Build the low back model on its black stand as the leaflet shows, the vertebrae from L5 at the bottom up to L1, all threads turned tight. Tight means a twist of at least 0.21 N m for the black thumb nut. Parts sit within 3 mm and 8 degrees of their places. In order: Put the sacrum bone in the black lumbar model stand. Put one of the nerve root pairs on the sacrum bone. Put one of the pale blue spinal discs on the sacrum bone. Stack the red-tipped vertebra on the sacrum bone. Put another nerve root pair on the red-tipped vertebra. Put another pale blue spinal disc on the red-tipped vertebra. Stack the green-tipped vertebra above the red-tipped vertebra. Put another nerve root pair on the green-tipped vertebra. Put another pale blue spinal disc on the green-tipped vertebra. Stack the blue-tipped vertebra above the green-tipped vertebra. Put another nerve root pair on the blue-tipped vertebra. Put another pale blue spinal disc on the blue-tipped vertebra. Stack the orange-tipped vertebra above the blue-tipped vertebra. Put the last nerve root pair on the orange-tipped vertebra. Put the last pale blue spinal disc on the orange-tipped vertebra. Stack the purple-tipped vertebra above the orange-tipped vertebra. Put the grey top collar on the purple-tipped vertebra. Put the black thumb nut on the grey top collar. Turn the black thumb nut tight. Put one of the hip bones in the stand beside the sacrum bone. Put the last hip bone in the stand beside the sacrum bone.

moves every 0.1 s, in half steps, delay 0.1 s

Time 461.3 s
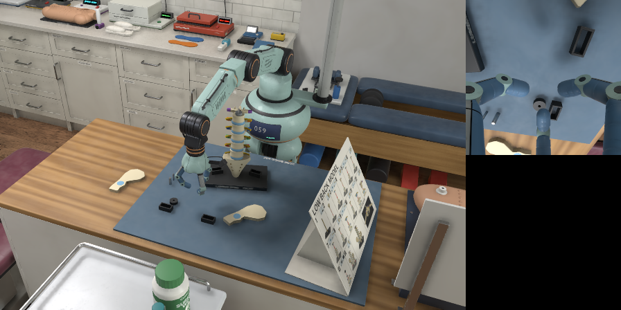C535 R478739543501600500439500420038t500473633i523514633m477514633e516658619

B501496500
B501489500
B502480500
B503474500
B504470500
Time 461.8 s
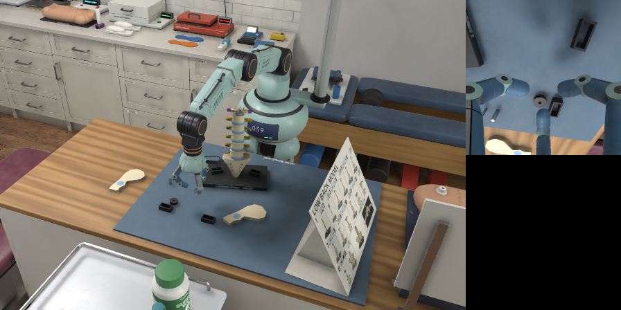C535 R474739544500600500439500420038t500473633i523514633m477514633e512658621

B504469500
B504471500
B503476500
B502482500
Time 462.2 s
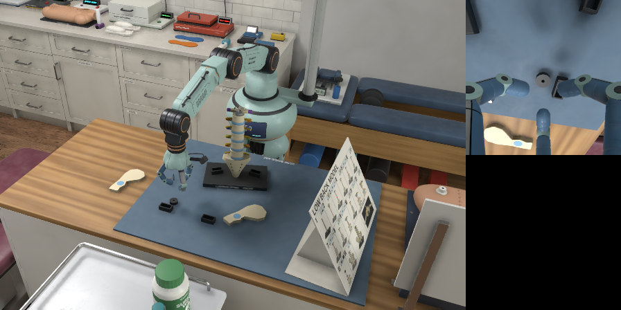C535 R461739548501600500439500421038t500473633i523514633m477514633e499658624

B501490500
hold
hold
hold
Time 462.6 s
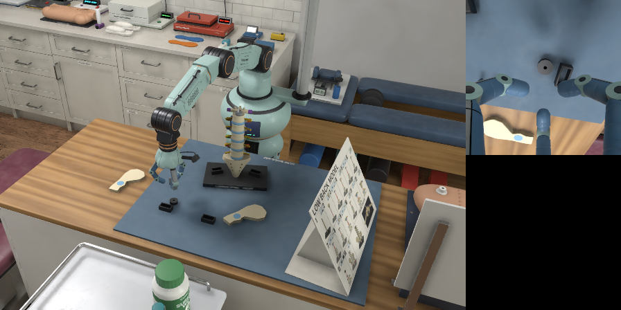C535 R455739549501600500439500421038t500473633i523514633m477514633e494658625

hold
hold
hold
hold
